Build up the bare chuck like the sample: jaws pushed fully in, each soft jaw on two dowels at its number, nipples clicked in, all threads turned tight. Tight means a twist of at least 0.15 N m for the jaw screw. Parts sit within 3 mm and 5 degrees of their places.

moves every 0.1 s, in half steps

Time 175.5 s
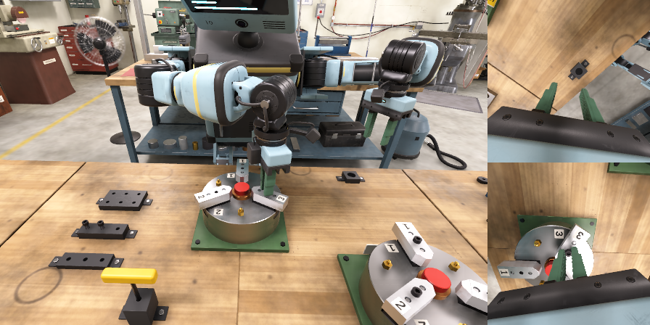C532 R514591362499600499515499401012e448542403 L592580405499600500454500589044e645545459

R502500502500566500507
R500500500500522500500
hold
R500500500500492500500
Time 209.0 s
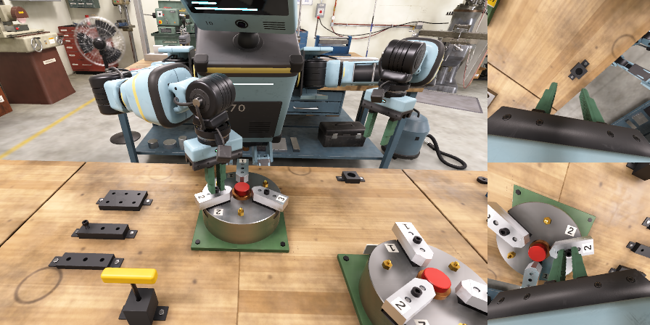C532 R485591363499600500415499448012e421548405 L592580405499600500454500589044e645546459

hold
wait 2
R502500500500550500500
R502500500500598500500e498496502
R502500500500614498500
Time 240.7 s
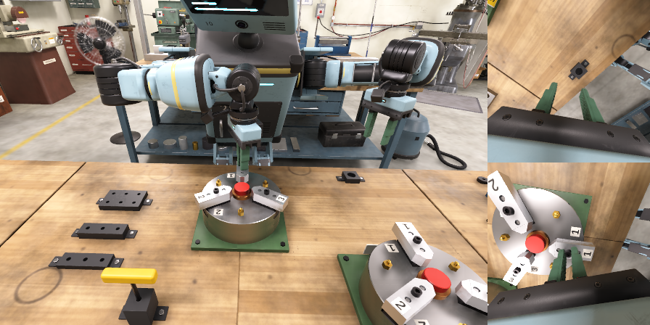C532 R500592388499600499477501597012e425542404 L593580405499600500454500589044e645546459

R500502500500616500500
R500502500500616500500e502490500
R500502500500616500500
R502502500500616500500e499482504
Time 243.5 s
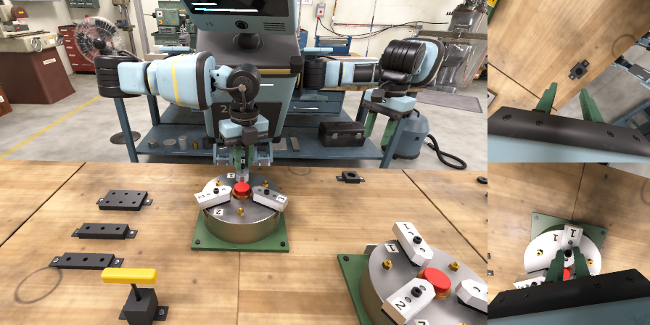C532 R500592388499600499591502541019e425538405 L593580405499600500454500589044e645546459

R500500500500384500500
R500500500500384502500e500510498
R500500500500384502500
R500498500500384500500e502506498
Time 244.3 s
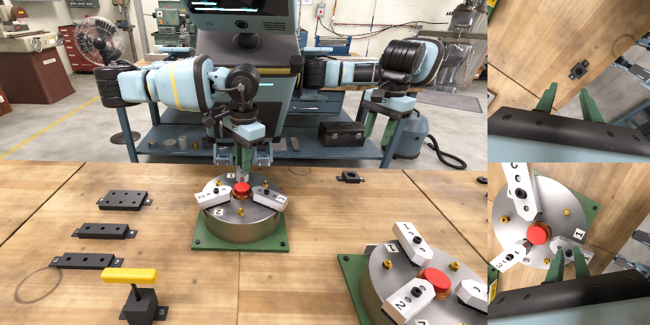C532 R500591388499600499433500574019e425543404 L592580405499600500454500589044e645546459

R500498500500384502500e504504499
R502500500500384500500
R500500500500384500500
R500500500500384500500e498506500
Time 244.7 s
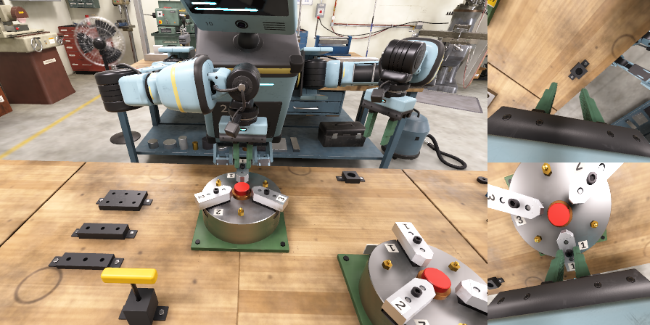C532 R500591388499600499400499495019e425546404 L592580405499600500454500589044e645546459

R500498500500384500500
R500500500500384500500
R500500500500392500500e498506500
R500500500500434500500
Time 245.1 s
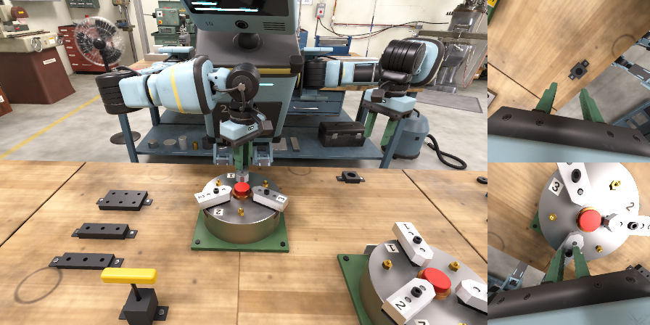C532 R500591388499600499435499424019e426547404 L593580405499600500454500589044e645546459

R500500500500478500481
R500500500500496500500
hold
R500500500
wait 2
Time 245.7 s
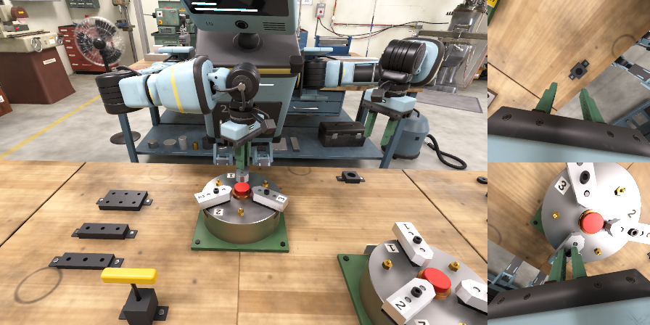C532 R500591388499600499439499421012e425547404 L593580405499600500454500589044e645546459

R500500500500550500500
R500500500500600500500
R500500500500614500500e498490502
R500500500500614500500
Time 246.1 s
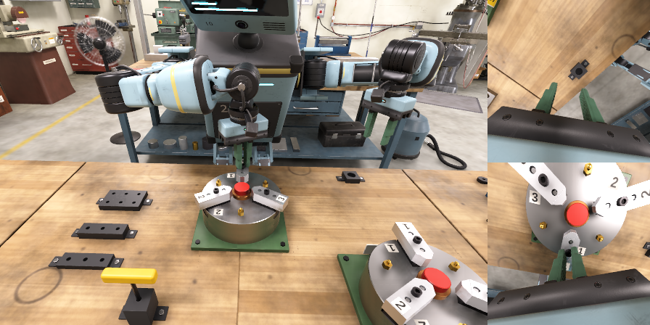C532 R500591388499600499405499469012e425546404 L592580405499600500454500589044e645546459

R500500500500616500500
R500500500500618500500e498490502
R500500500500616500500
R500500500500616500500
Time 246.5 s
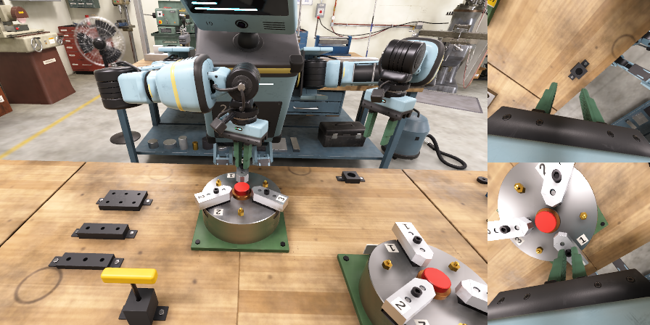C532 R500591388499600499416499554012e425544404 L592580405499600500454500589044e645546459

R500500500500616500500e500484502
R500500500498616500500
R500500500498616500500
R500500500500616498500
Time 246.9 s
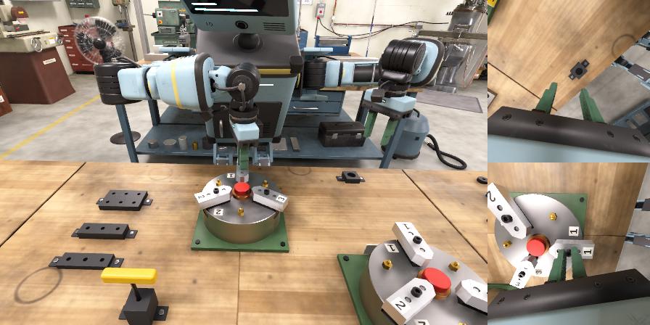C532 R500591388498600499489501599012e425542404 L593580405499600500453500589044e645546459

R500500498500616498500e500488500
R500500498500616500500
R500500498500616500500e504484503
R500500498500616500500
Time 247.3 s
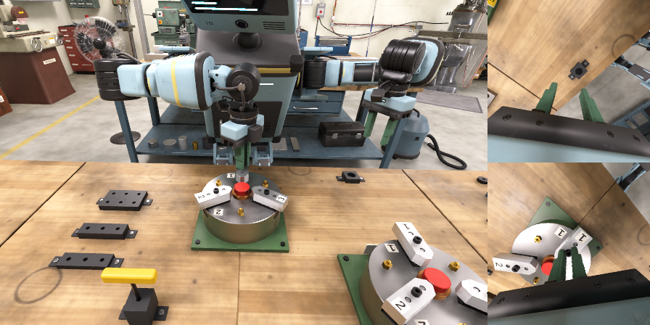C532 R500591388499600499570501572012e425539405 L592580405499600500454500589044e645546459

R500500498500616500500e497486504
R500500498498616500500
R500500498498616500500e501480504
R500500498500616498500
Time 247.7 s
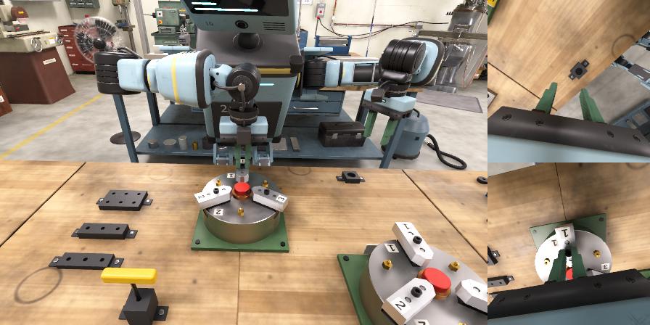C532 R500591388498600500600502491012e425536406 L593580405499600500454500589044e645546459

R500500498500616498500
R500500498498616500500e501484504
R500500498498616500500
R500500498500608500510e501478506
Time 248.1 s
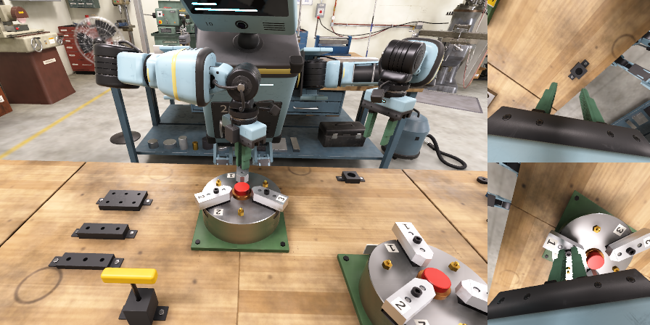C532 R500591388499600500556500417012e425533406 L593580405499600500454500589044e645546459

R500500498500568500507
hold
hold
R500498500498492500500
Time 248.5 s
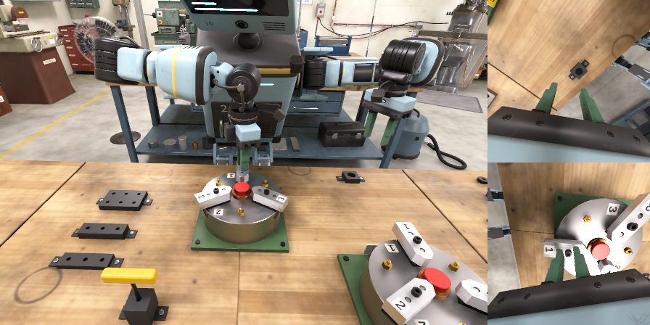C532 R500591387499600500529500404019e426531407 L593580405499600500454500589044e645546459

R500498500500452500500
R500500502500406500500
R500502500500386500500e497518495
R500500500500384500500
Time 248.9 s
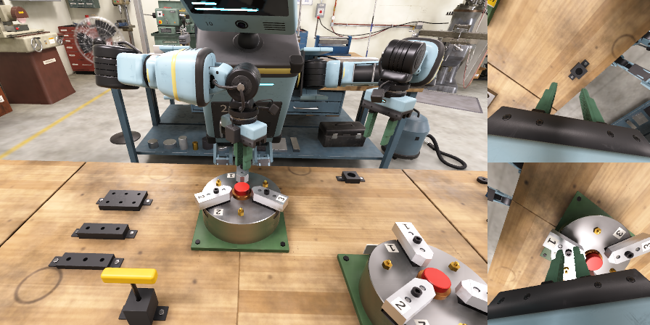C532 R500591387499600499577500437019e425534406 L592580405499600500454500589044e645546459

R500500500500384502500
R498500500500384502500e501516496
R500502500500384500500
R500500500500384500500e498512498
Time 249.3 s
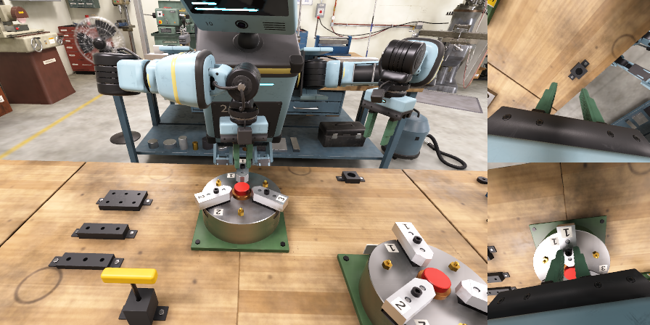C532 R500591388499600499598501520019e425538405 L593580405499600500454500589044e645546459

R500500500500384502500
R500500500500384502500e500510498
R500502500500384500500
R500500500500384500500
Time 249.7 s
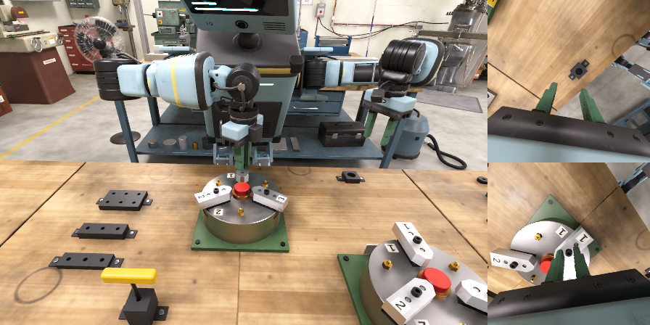C532 R500591388499600499546501589019e425540405 L593580405499600500454500589044e645546459

R500500500500384502500e502508498
R500500500500384502500
R500500500500384500500
R500502500500384500500e500512498
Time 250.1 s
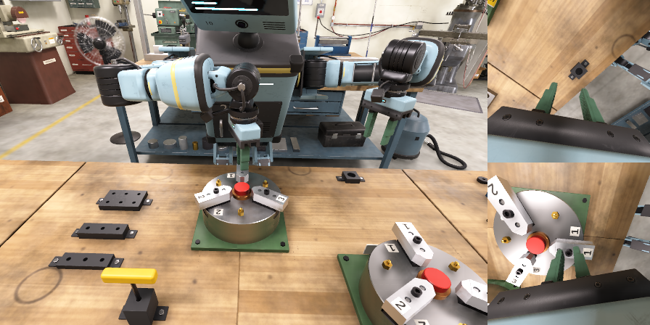C532 R500591388499600499461501592019e425543404 L593580405499600500454500589044e645546459

R500500500500384502500
R500500500500384502500e504504499
R502500500500384500500
R500500500500384500500
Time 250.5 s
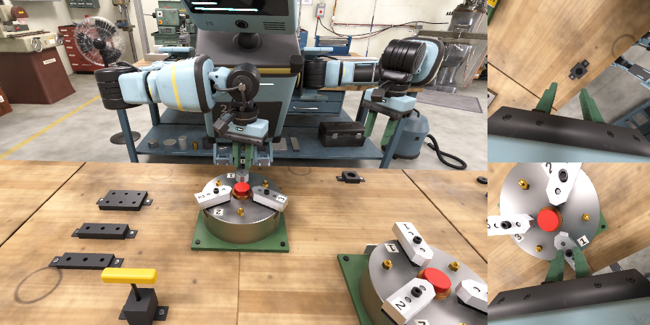C532 R500591388499600499404499527019e425545404 L593580405499600500454500589044e645546459

R500500500500384500500e498506500
R500500500500384500500
R500500500500384500500
R500500500500392500500e504504499
